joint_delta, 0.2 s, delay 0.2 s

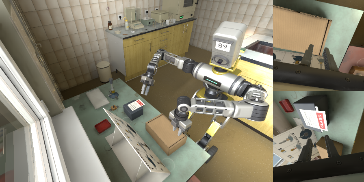R joints 91 93 -87 126 -94 50 123, 435 -317 153, 63 30 -72, -76 6 -64, 33. L joints 110 14 -106 69 -68 88 -134, 521 61 164, 0 0 -100, 10 100 0, 28. Torso joints 296. Base. Camera 962 297 831, -46 -62 -63, -78 62 -4

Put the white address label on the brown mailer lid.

R470513474511444430507495 L501501500502499499503500 B500500500
